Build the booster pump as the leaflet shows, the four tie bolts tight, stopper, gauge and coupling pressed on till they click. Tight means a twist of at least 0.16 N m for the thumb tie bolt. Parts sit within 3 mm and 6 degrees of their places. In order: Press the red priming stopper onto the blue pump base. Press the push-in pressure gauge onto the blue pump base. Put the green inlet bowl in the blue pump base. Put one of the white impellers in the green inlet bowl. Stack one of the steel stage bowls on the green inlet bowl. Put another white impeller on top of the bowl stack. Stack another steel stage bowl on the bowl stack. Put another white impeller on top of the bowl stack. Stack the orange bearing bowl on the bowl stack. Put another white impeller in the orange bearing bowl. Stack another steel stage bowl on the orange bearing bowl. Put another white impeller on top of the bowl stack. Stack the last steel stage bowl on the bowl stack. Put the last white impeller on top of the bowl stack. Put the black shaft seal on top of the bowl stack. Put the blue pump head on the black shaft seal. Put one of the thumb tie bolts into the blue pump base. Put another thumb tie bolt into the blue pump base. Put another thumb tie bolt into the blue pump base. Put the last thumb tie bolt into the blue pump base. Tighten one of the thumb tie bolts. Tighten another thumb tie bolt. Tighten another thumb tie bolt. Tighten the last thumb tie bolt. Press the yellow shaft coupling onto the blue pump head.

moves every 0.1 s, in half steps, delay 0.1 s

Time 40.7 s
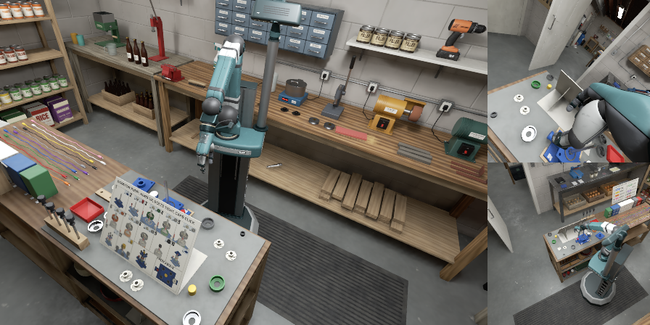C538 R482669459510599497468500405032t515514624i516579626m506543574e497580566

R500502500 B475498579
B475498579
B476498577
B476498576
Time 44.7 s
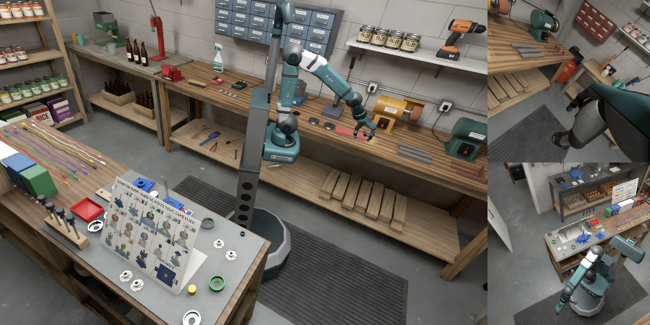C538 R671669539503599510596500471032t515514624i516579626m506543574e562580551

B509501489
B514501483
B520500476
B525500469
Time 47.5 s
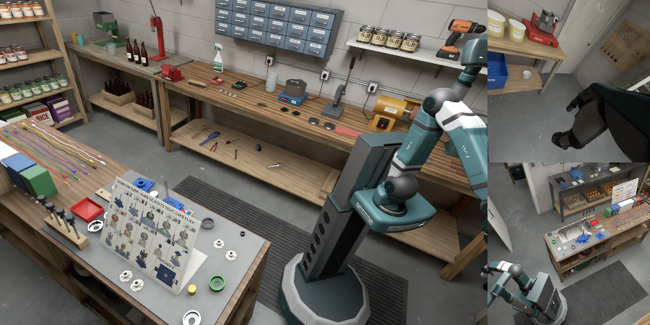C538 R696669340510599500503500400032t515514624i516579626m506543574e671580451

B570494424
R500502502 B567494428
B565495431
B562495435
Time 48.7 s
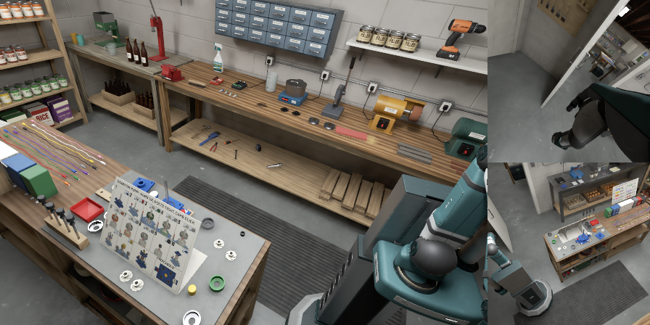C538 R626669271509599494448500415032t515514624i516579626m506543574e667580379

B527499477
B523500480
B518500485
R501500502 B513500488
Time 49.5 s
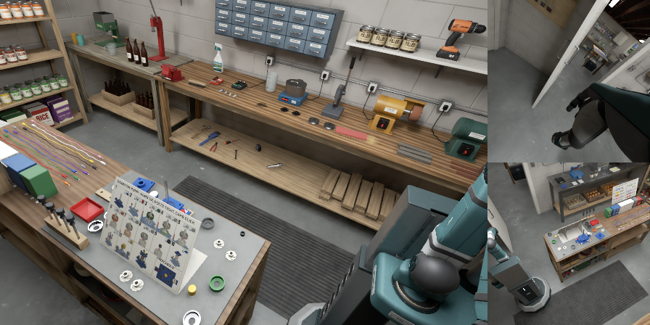C538 R610669262509599494440500420032t515514624i516579626m506543574e660580364

B504500478
B505500472
R499500504 B506500465
B507500458
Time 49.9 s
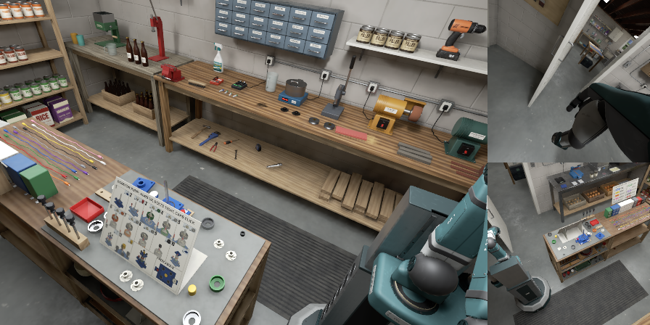C538 R603669264508599493435500424032t515514624i516579626m506543574e659580363

B509499452
B510499446
B512499441
B512499435
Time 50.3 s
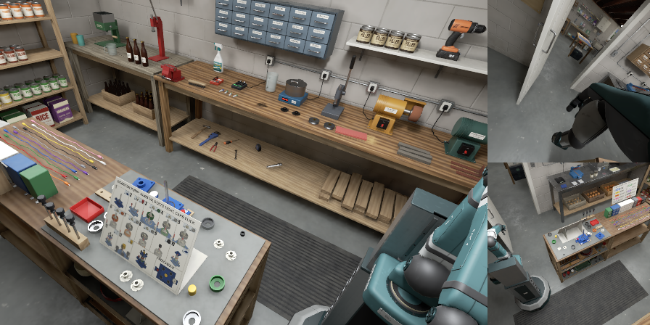C538 R586669270507599492424500435032t515514624i516579626m506543574e657580360

B513499430
B514499425
R500500506 B515498422
B515498419
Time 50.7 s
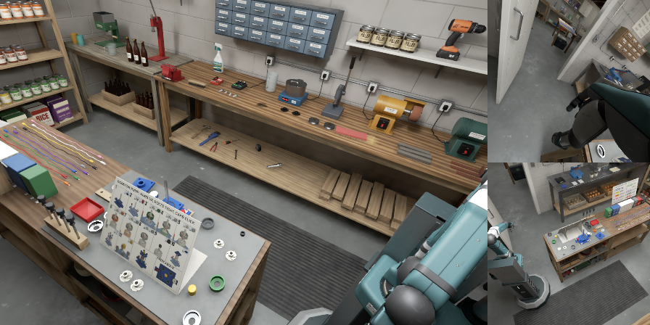C538 R565669283505599491412500453032t515514624i516579626m506543574e653580355

B515498419
B515498418
B516498416
B516498416
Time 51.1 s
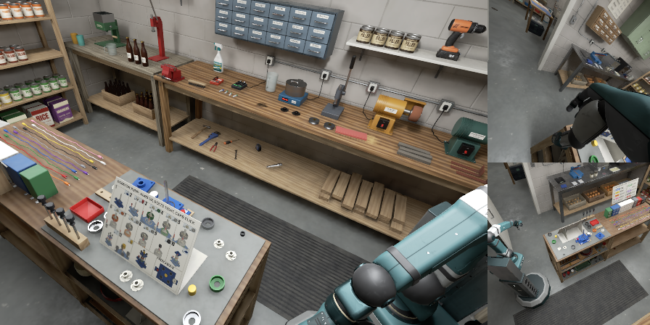C538 R546669300501600491403499476032t515514624i516579626m506543574e645580351

B516498418
R493500535 B515498418
B514498421
B513498424
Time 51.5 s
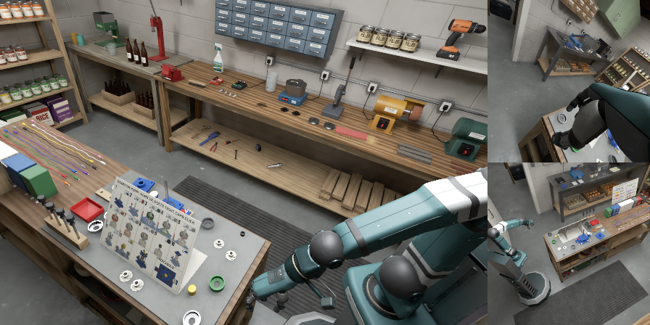C538 R527670326500600490400500501032t515514624i516579626m506543574e637580349

B512498426
B511498428
B510498433
B509498440
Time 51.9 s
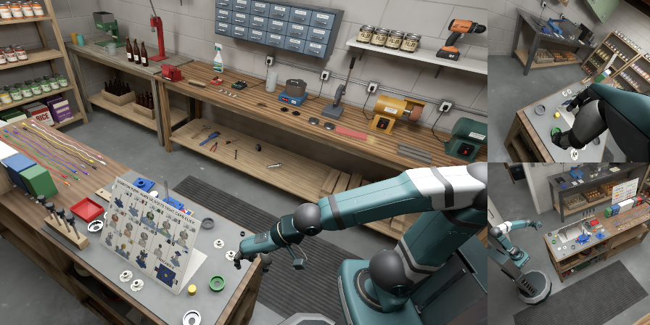C538 R520669353498599489402500521032t515514624i516579626m506543574e630580350

B509498448
R503498495 B508498456
B507498464
B505499472
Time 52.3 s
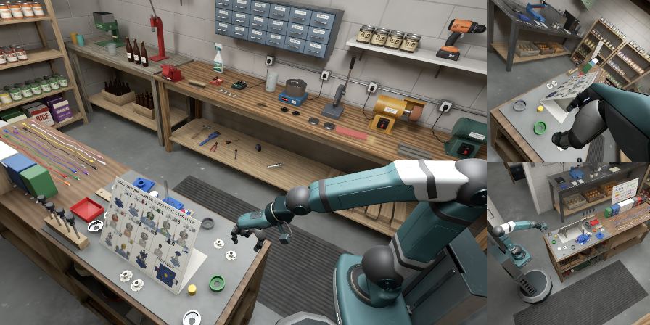C538 R518669370496599490407500536032t515514624i516579626m506543574e626580351

B504499479
B502499486
R500500502 B501499493
hold
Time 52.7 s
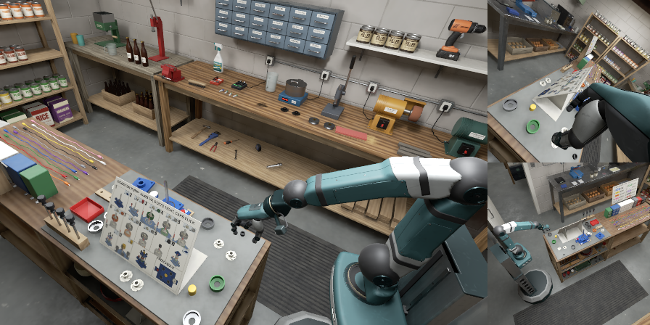C538 R517669376496599490408500540032t515514624i516579626m506543574e625580351

hold
hold
hold
R496524501497504503500t500489500i500511500 B500500500
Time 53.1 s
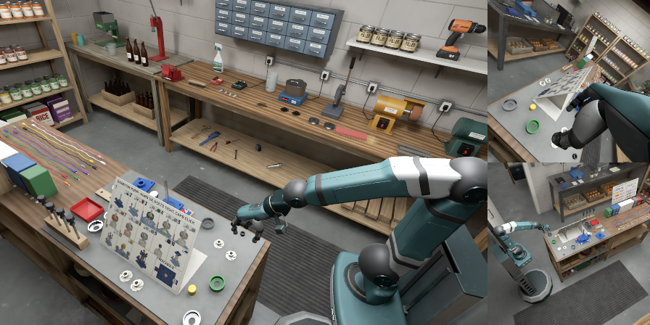C538 R517669376496599490409500540032t515514624i516579626m506543574e624580351

R487552503493510504500
R480580505490516506500
R476598506487518509500
R478608507487520511500
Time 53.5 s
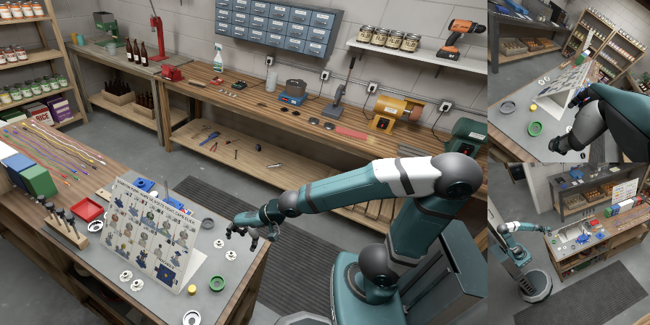C538 R514682377491599485412499548048t515504625i516590626m506543574e617579354

R475610508486522513500
R475612508486520513500
R476614506486520513500
R476612506485520513500
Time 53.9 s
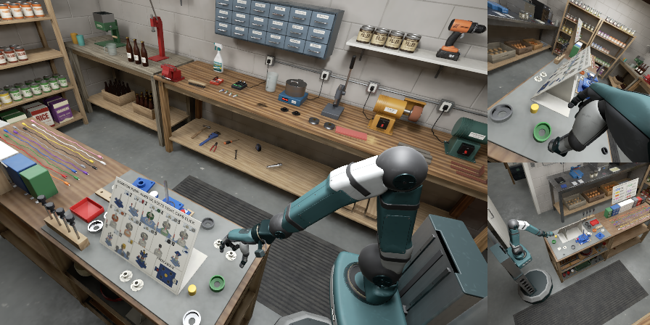C538 R508705378481595478420498560049t515503624i516590626m506543574e594582360

R475612508485520513500
R475610508485520513500
R478604507487518511500
R484584506490512508500
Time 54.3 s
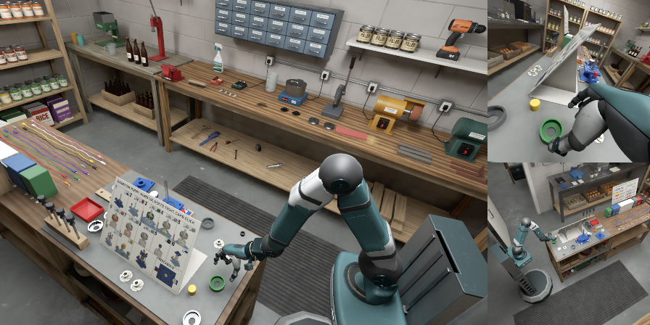C538 R503728378469590471430499572049t515503624i516590626m506543574e567595368

R491558504495508505500
R497530503
hold
hold
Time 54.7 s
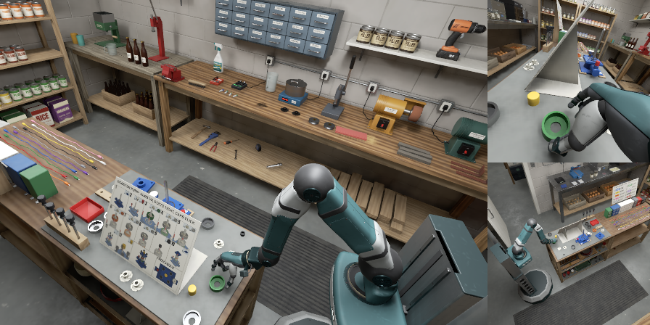C538 R501739379465588469434500575049t515503624i516590626m506543574e555607372

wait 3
R500498500
hold
R500498500
hold
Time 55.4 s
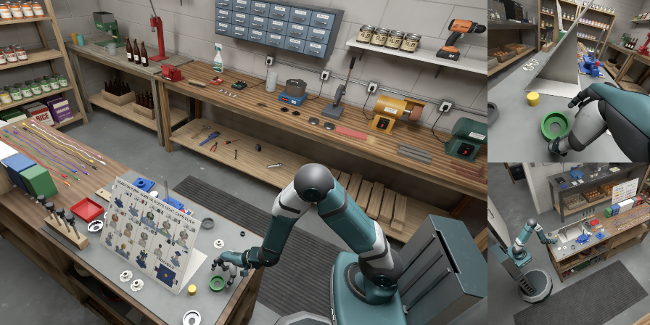C538 R501738379465588469434500575049t515503624i516590626m506543574e555607372

hold
R496514493500498500500
R491526487500496500500
R489530485500496500500
R491528487
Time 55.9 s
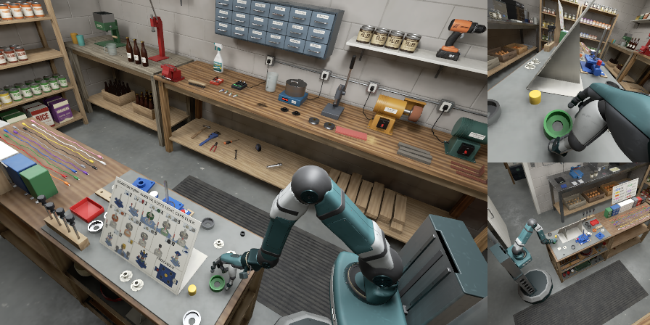C538 R500741378466588468432500574049t515503624i516590626m506543574e552609372

R496518493500498500500
hold
hold
hold
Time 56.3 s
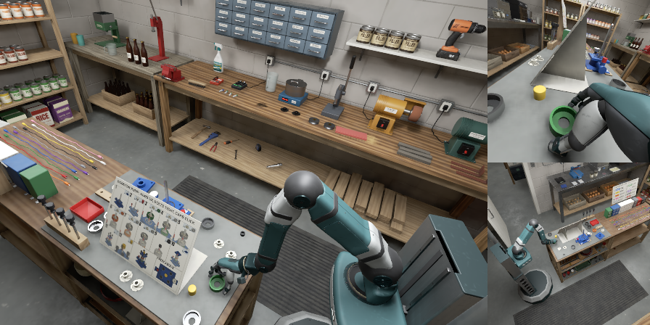C538 R498745376466588468431500573049t515503624i516590626m506543574e549613371

Rt500512500i500490500
hold
Ri500490500
Rt500501500i500499500
Rt500504500i500496500m500500498
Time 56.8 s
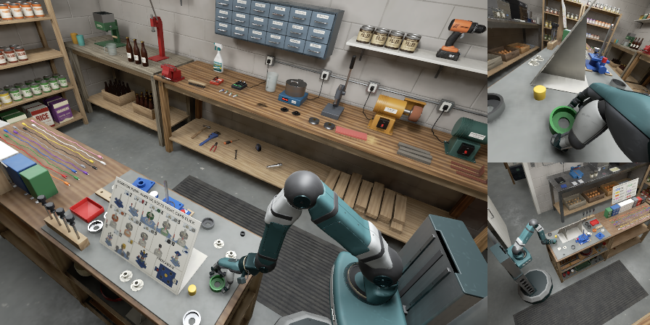C538 R499745376466588468431500573037t515511625i515583626m506543574e549612371

Rt500508499i500492499m500500497
R500486500m500500497
R500462500t501511499i501489499m500500497
R491438512500502502500t501512499m500500497
R478422530500506500500i501489499m500500497
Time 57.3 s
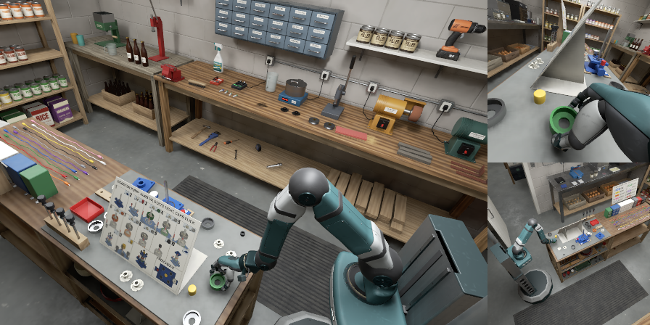C538 R498740376466588468431500573036t515512624i515582625m506543570e552609371

R463422551500508500500t500512499m500500497
R448432569500512500500
R439442580500512500500m500500497
R438446584500512500500
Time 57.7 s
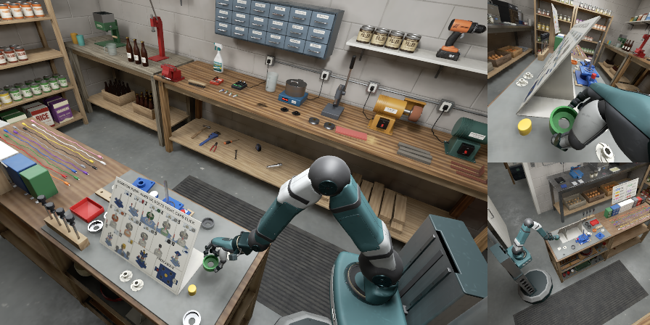C538 R489724388464588470437500578036t515512624i515582625m506543567e562600371

R440448584500512500500
R441448582502510500500m500501498
R440448584502510500500
R440446584500510500500
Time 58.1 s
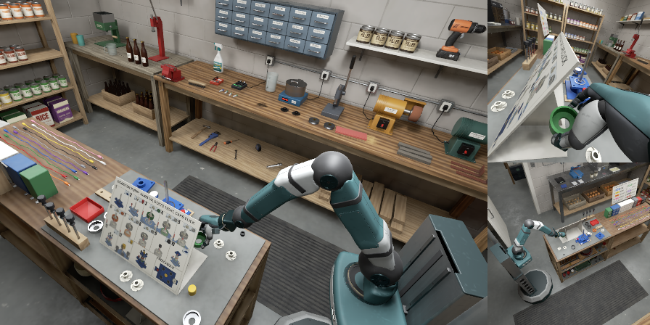C538 R476713405462588473443500582036t515512624i515582625m506544564e565599375

R442446585500510500500
R442446585502508500500
R441448582502508500500
R440448584501508502500
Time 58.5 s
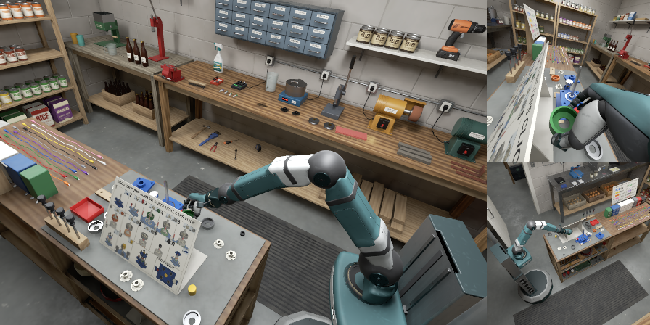C538 R462702422460588475448501586036t515512624i515582625m506544563e563602380

R440448584501508502500
R440448584502506500500
R441448582500506500500
R441448582500506502500
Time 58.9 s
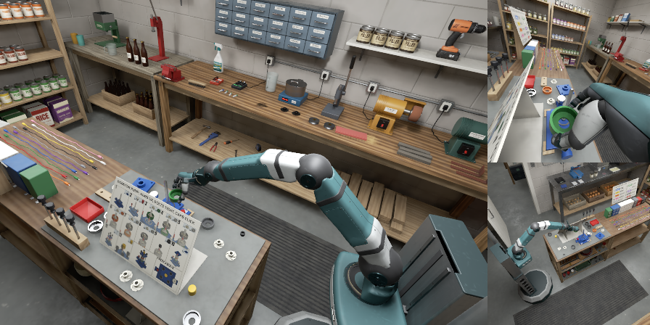C538 R449691439459589478452500588036t515512624i515582625m506544563e558609386

R443452579501506502500
R447462573501504502500
R454478563501504502500
R471508540
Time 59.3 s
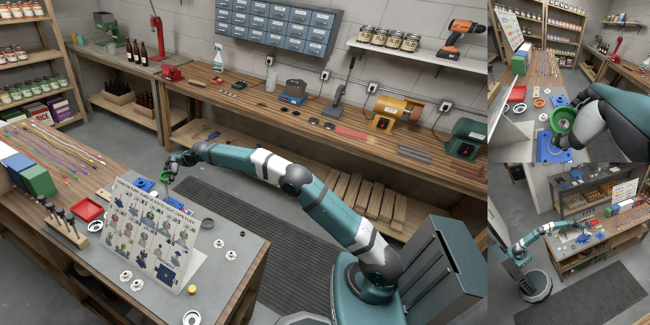C538 R437682455459589479456501590036t515512624i515582625m506544563e550625394

R489528518
R497522505
hold
hold
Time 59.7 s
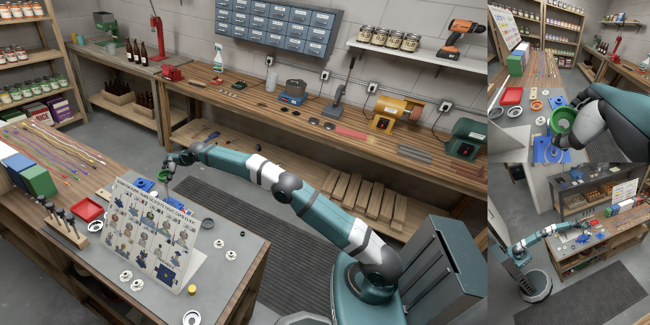C538 R435686459458588480457500590036t515512624i515582625m506544563e547636397

hold
hold
R500502500
R500516498
R501532496
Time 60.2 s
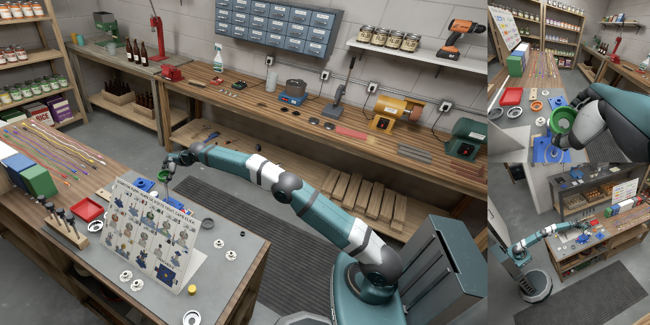C538 R434687459457588480457499590036t515512624i515582625m506544563e547636397

R501552496
R500568498
R500582500
R500588500
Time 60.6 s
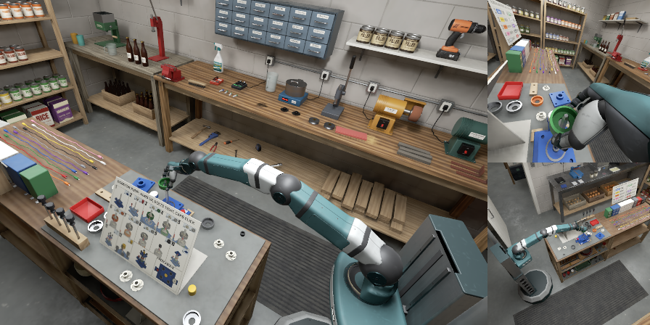C538 R435699458457588480456500590036t515512624i515582625m506544563e546638398

R500590500
R500588500
R500584500
R500574500
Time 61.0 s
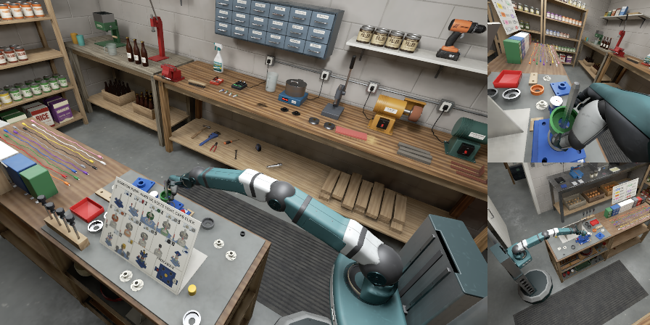C538 R434718458458588480456500590036t515512624i515582625m506544563e544647399

R502552500
R501530502
R501518502
R500514500
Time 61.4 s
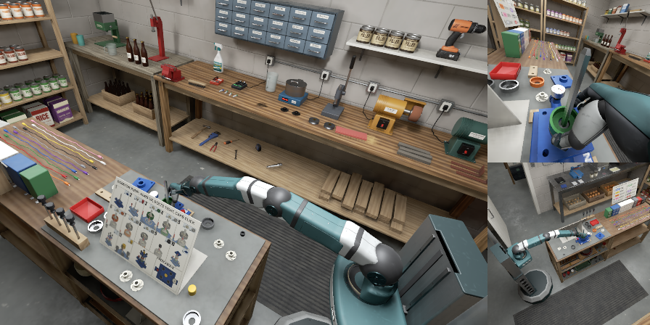C538 R435728458457588480456500590036t515512624i515582625m506544563e543654399

R500508500
R500502500
hold
hold
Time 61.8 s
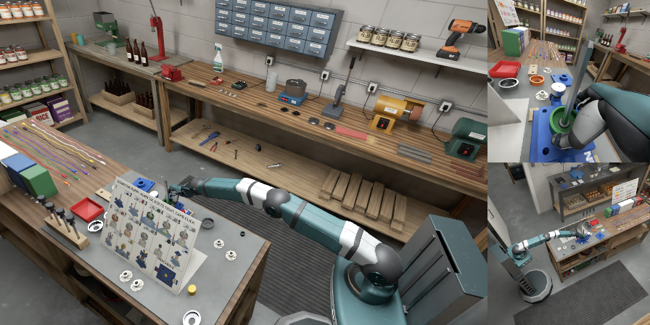C538 R434729458457588480456500590036t515512624i515582625m506544563e543656400

Rt500509499i500492499m500501500
Rt500503500i500497500m500501500
Rt500499500i500501500m500499500
Rt500497500i500503500m500499500
Rt500495500i500505500
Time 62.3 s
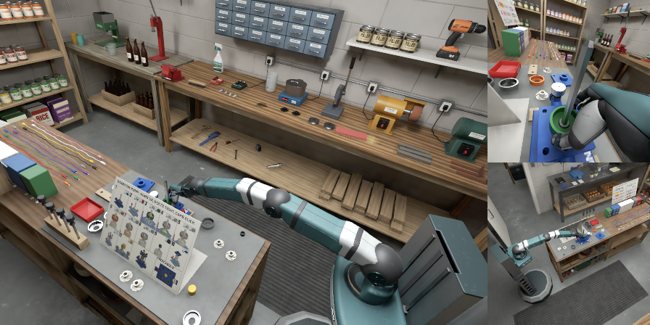C538 R434729458457588480457500590038t515511624i515583625m506544563e543656400

hold
Rm500500503
Rm500500506
R500498500m500500506
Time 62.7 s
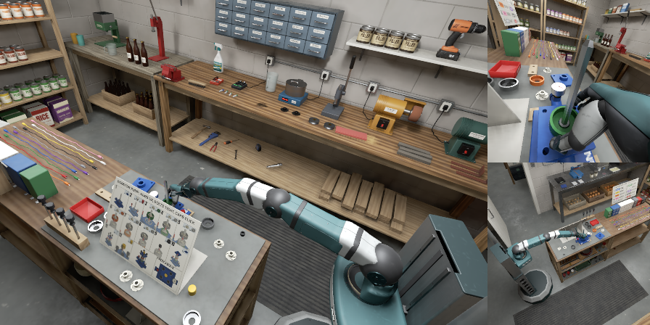C538 R434729458457588480456500590044t515507624i515588625m506544565e543656400

R500486500m500500506
R500472500m500500505
R500464500m500500504
R500470500
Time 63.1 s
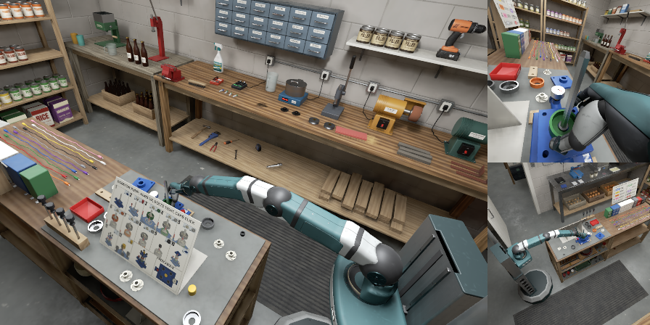C538 R434725458457588480457499590045t515506624i515588625m506544572e543654399

R500482500
hold
hold
hold
R514490503500500498500t500512500i500488500
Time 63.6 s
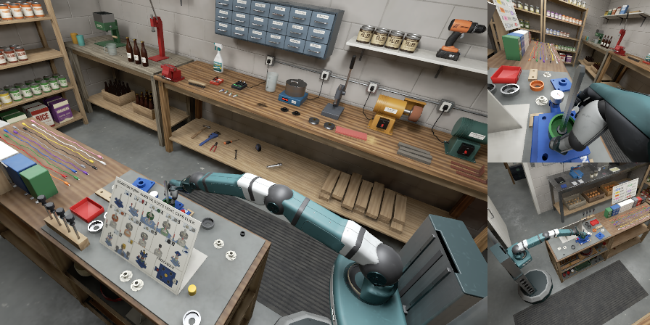C538 R434722458457588480456500590045t515506624i515588625m506544574e544651399

R533482510500502498500
R562486517501504496500t500511500i500488500
R586500526503504495500t500509500i500490500
R601506531503506495500t500508500i500495500
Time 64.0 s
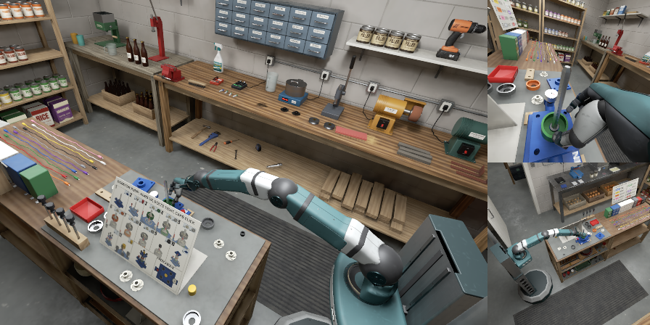C538 R441720460458589481458500591028t515517624i515576625m506544574e546642400

R606508530502506492500t500502500i500495500
R607510525502506492500t500503500
R606512514502504492500t500502499i500495499
R605512493502502490500t500502500i500499500
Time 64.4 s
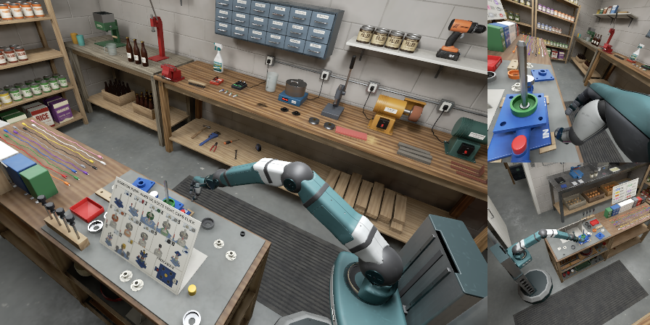C538 R463722466461591485462499592019t515523625i515569626m506544574e555627402

R600512471502498490500
R586512445504494491500
R566512424502488490500
R548510407502484490500
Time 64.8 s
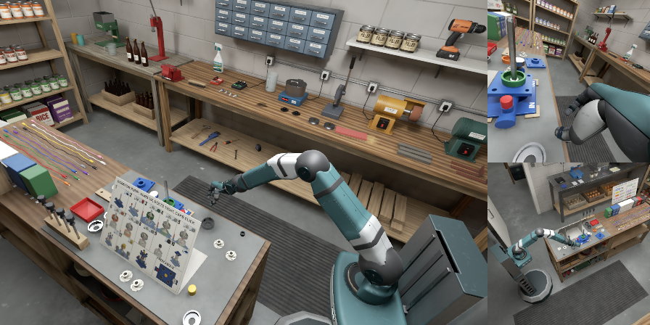C538 R484724461466593487461499592017t515525624i515569626m506544574e563615401

R536510398502482492500
R528510394502482492500
R522512394502480492500
R518522401501480494500
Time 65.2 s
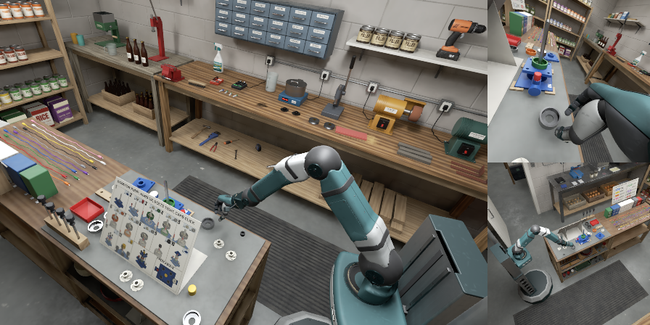C538 R494726440473595486450499587016t515525625i515569626m506544574e566606393

R517536416501484494500
R509544447499490496500
R502544476
R498528493
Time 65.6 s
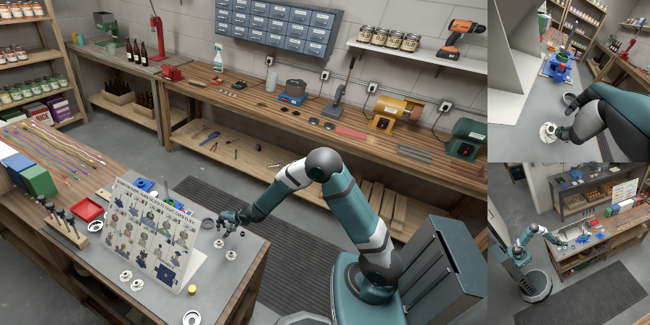C538 R498733424478596484440500580016t515525625i515569626m506544574e564605389

hold
hold
hold
R497516497500498500500
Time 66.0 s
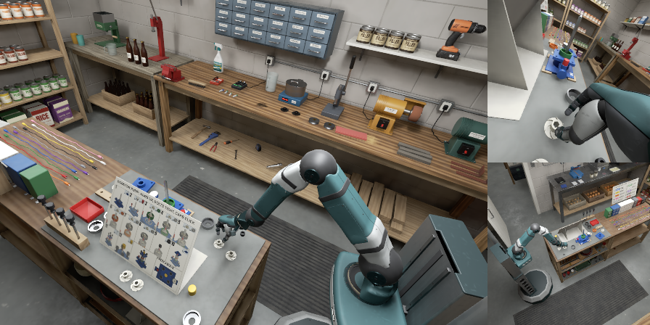C538 R498737423478596484440500580016t515525625i515569626m506544574e562608389

R493530494
R491534494500496500500
R493530494
R497518495
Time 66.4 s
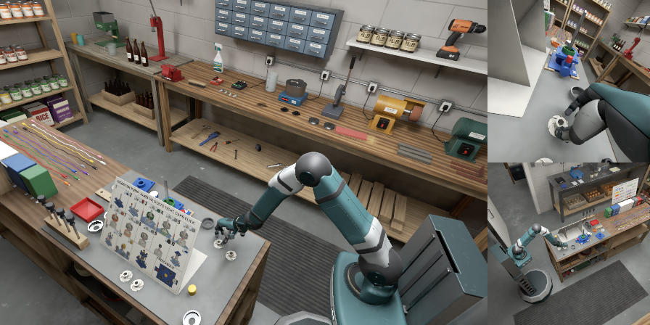C538 R497742422479596484439500579016t515525625i515569626m506544574e559611390

hold
hold
hold
Rt500505500i500494500
hold
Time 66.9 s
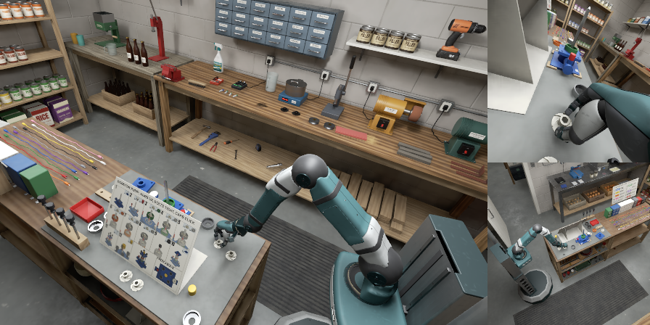C538 R496744421479596484439500579016t515525625i515569626m506544574e557613391

Rt500505500i500494500
Rt500505500i501495500
Rt500501499i500497499
Rt500503498i501495498m500500499
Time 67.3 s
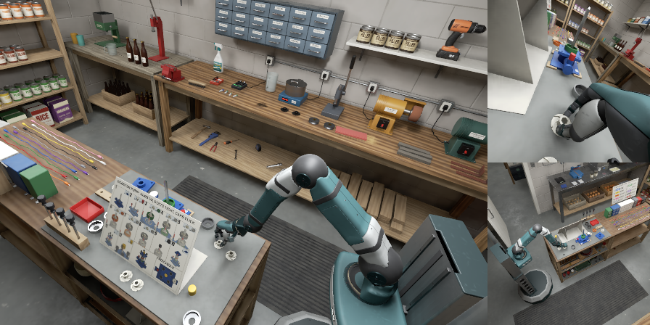C538 R496744421479596484439500579009t515530625i515563626m506544574e557613391

R500500500500502502500m500500497
R500500500497508505500t500506499
R502502500493514511500m500500497
R504502501490520514500
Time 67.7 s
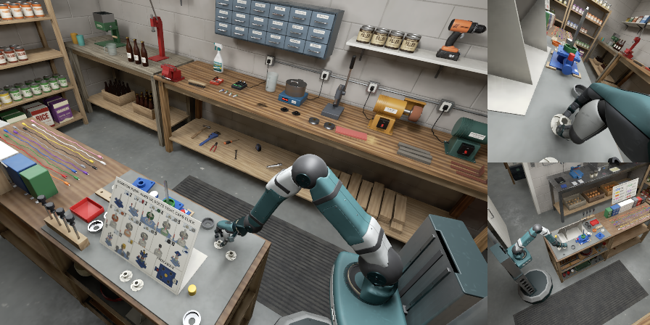C538 R496744421477596483440500580009t515529624i516561625m506544571e557613391

R506502501489524518500t501505499i500495499m500500498
R506502501488524522500
R504504501488524522500
R504504499490522522500
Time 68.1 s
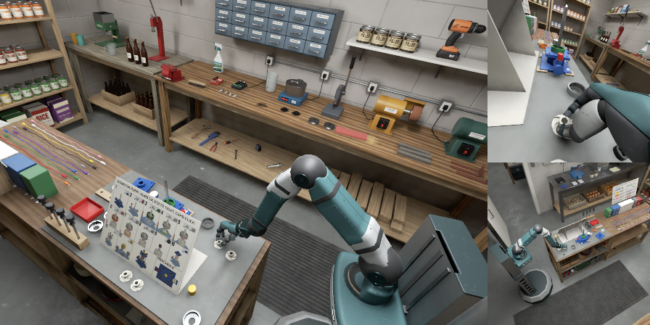C538 R497744422462590481454500589008t515530624i515562625m506544569e557615392

R504504499493518521500
R504502501494514515500
R504502501496508509500
hold
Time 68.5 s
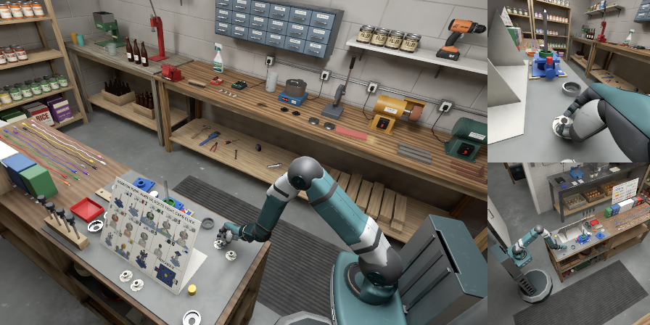C538 R497744421447583481466500594008t516530624i515562625m506544569e555617393

hold
R498478501t500506499i501493499m500500499
R490454506t500508498i501491498m500500497
R469436519500498500500
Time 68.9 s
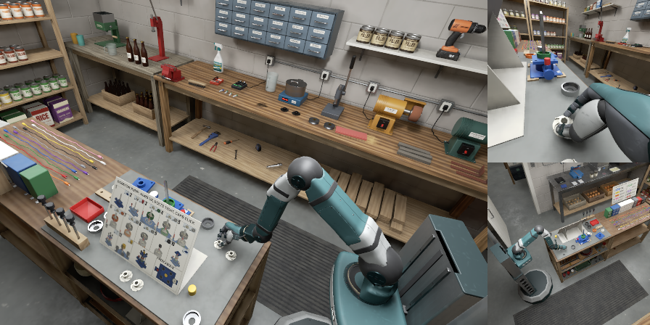C538 R497743422445582481468500595008t516530624i515562626m506544569e556616393

R447432532501496496500t501509498m500500497
R432430541501496496500m500500497
R427428544501496496500
R427428544503496497500
